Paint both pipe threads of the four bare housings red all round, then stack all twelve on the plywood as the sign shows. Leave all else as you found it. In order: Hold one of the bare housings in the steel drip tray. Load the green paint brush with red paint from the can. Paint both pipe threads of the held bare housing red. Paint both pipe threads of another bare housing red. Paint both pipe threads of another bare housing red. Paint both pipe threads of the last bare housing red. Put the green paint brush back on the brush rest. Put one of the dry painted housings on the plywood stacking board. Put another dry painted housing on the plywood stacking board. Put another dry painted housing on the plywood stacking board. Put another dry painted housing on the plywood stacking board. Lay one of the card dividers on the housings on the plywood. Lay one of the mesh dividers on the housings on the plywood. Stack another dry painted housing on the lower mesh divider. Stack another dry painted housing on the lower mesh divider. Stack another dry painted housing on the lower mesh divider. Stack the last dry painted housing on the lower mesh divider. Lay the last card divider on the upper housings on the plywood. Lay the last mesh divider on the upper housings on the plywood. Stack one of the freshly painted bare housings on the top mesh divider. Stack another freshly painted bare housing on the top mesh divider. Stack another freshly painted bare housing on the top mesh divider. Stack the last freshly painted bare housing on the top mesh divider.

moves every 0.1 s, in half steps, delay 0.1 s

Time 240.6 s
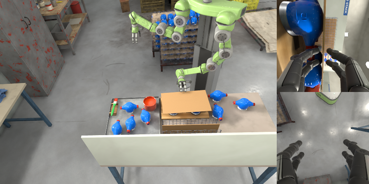C547 R465779702500600500473500404112t519436646i518564647m482564647r482436647e531739669 L563823534494502400500400498018t518517647i518483647m482483646r482517646e632786575

L504498535t500511500i500489500m500489500r500511500
L504496542
L504494535r500507500
L502486513506500501500
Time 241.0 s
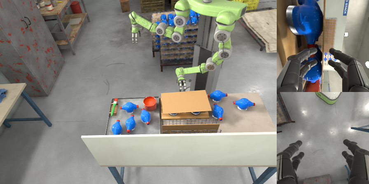C547 R465779702500600500473500404112t519436646i518564647m482564647r482436647e531739669 L564823541494501400500400499037t518527647i518474647m482473646r482526647e630786577

L502474486513500500500
L501462459523498497500
L500450437530498497500
L498442424536500498500
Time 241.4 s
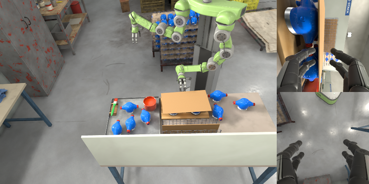C547 R465779702500600500473500404112t519436646i518564647m482564647r482436647e531739669 L564816535495517402499401483040t518528647i518472647m482472646r482528647e637784573

L497440417537502499500e541482491
L497440410537500499500e526486501
L497440407537500499500
L496440405539500498500
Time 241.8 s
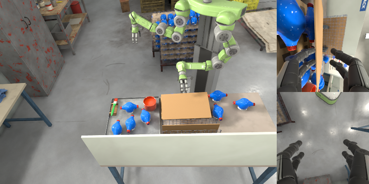C547 R465779702500600500473500404112t519436646i518564647m482564647r482436647e530739669 L562805517496544410498410456040t518528647i518472647m482472646r482528647e642780573

L496442402539502498500
L497444400539500498500
L497446400539500498500
L495448398539500498500
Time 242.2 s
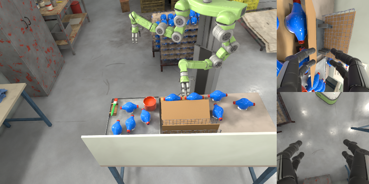C547 R465779702500600500473500404112t519436646i518564647m482564647r482436647e531739669 L562795499496565424496424436040t518528647i518472647m482472646r482528647e632775570

L497450397539500498500
L497452397539500498500
L497454400537500499500
L498456401537500499500
